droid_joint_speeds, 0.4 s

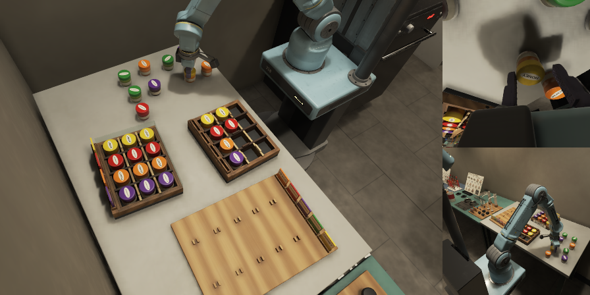R joints 8 39 -13 117 11 30 -1, 491 -137 49, 0 0 -100, -66 -75 0, 55. Torso joints 530. Base. Camera 914 581 861, -36 -41 -84, -83 55 9

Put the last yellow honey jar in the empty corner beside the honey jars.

[0.00, 0.00, 0.00, 0.00, 0.00, 0.00, 0.00, 0.52, 0.000, 0.000, 0.000, 0.000]
